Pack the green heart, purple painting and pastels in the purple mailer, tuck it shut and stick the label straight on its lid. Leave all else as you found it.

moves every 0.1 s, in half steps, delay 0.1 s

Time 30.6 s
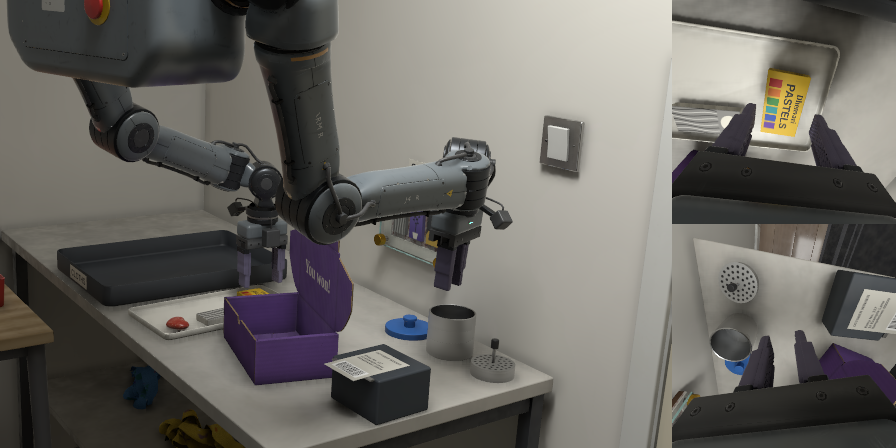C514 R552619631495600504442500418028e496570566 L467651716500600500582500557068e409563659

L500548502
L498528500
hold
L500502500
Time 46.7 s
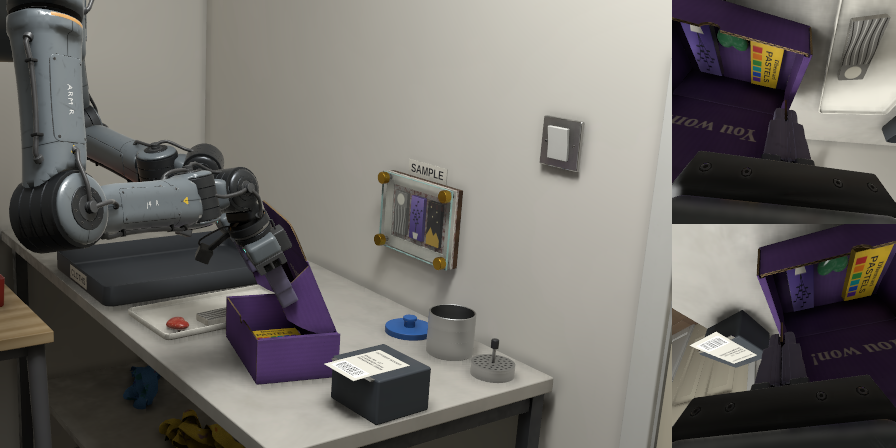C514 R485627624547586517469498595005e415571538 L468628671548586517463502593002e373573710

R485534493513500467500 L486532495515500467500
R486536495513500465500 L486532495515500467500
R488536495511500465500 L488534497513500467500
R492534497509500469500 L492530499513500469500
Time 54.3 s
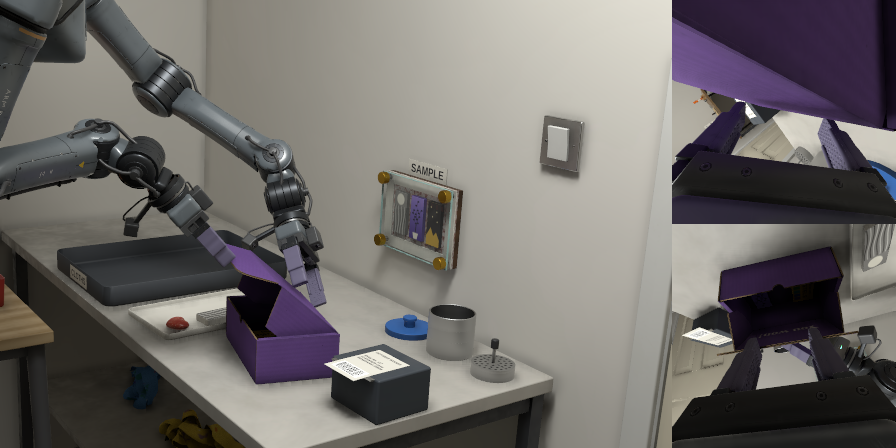C514 R456614641563575521468500595060e371569565 L493634657527566430534561571091e413552729

hold
hold
hold
R508518501502500494500
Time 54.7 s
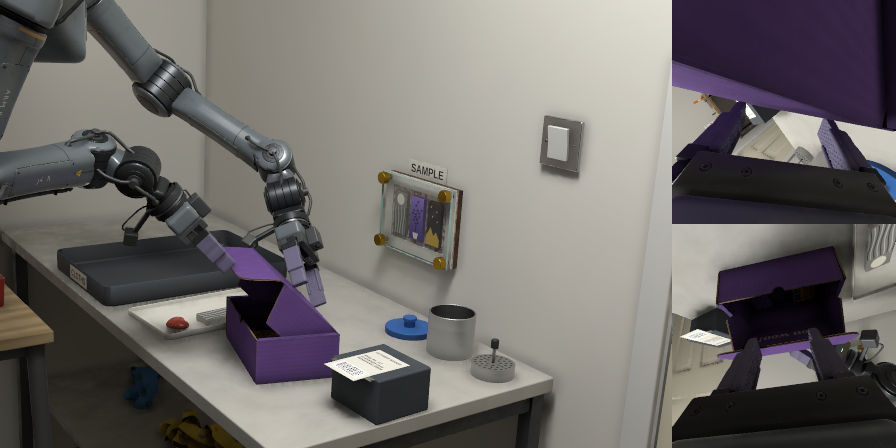C514 R456616641564574522468500595060e371569563 L493635657527566430535561571091e413552729

R510532503503498488500
R512536503503498486500
R514534503505500486500
R516534505505500486500
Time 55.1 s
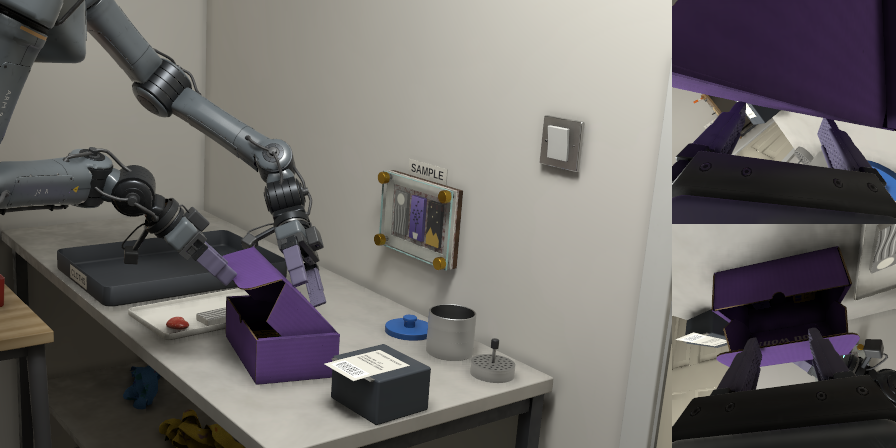C514 R457622641569568524467500594060e373570560 L493634657527566430534562571091e413552729

R518534505505500486500
R518532505505500486500
R518532505505500486500
R520530506505498488500 L496508498
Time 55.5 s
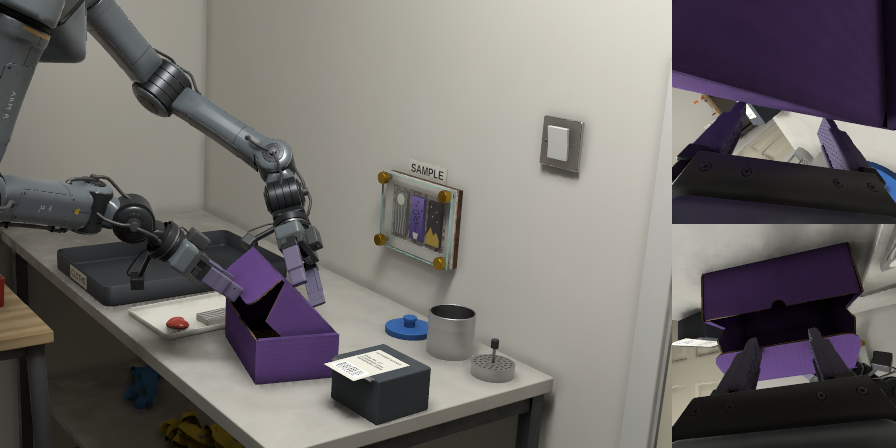C514 R461629643576560526467500594060e376571558 L493634657527566430534562571090e413552729

R522530506503498488500 L500512498
R522530506503500488500 L502514498
R523526508505500488500 L502512502
R516516505
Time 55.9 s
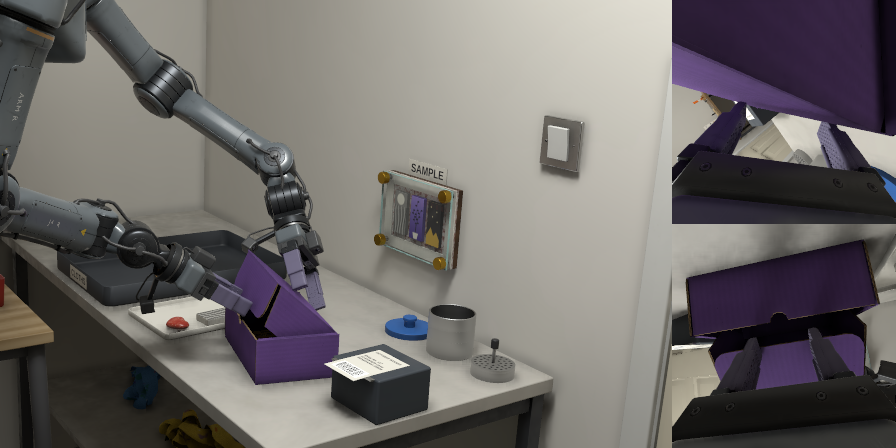C514 R465636644581552528467500594060e380572560 L493636657526566430534562571090e414552728

hold
L498502498
hold
L498504500
L500510500
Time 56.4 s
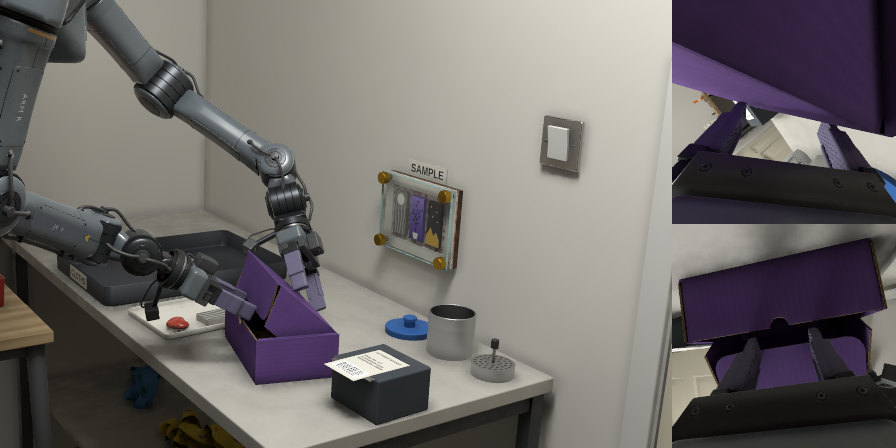C514 R466637644582550529467500594060e381573561 L494637657526566429533562571090e414552727

L500516500
R500500500 L498520498
L496522500
L496524500
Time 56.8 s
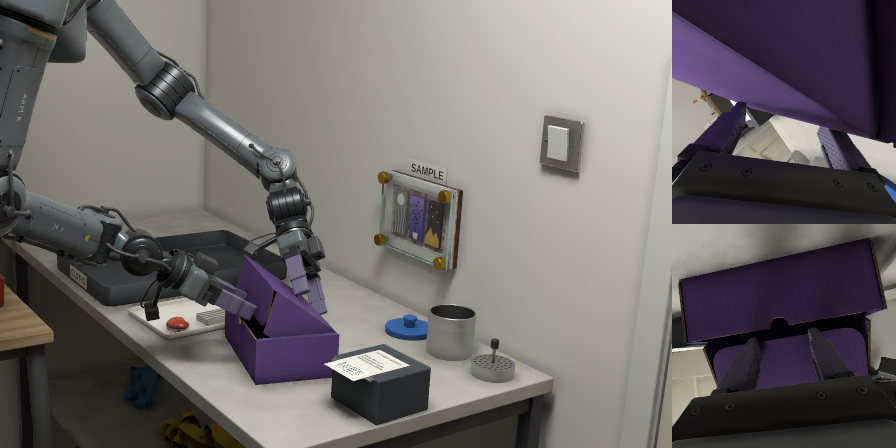C514 R466637644582550529467500594060e381573561 L494639657526565429533563570090e415553726

R498498500 L496526500
R482492495 L496528500
R471486490 L494528500
R477490490 L494522500504502500500
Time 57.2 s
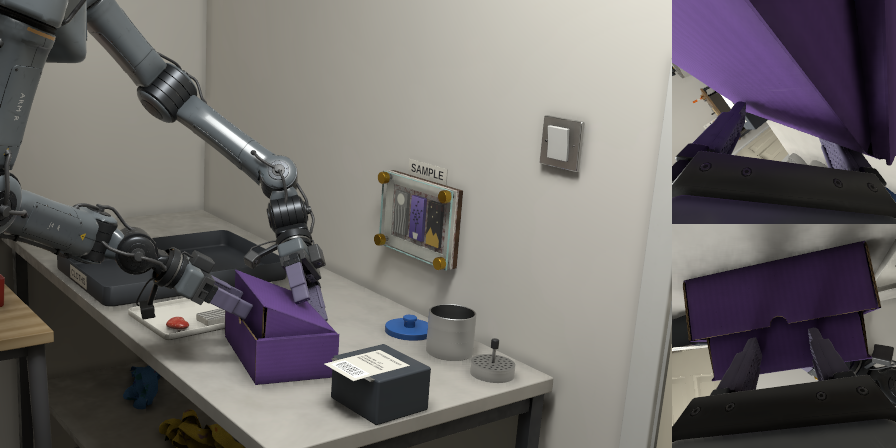C514 R463636643582550529467500594060e380572560 L494643657526565428533563570091e416554723

hold
hold
hold
R485494485494498496465 L504470504
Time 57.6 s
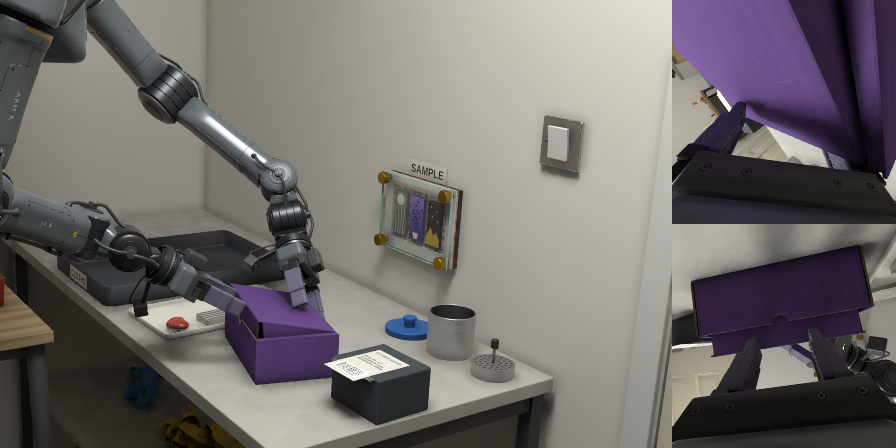C514 R462635643582550529467500594060e378572559 L494645657525565429534563570091e417554721

R475488466489494491500 L508436505504500500460e492478546
R486488455483488489500 L506426502510508499460
R508490451477484484500 L497436494516516497460
R520494448476482480500 L485458489520524496500
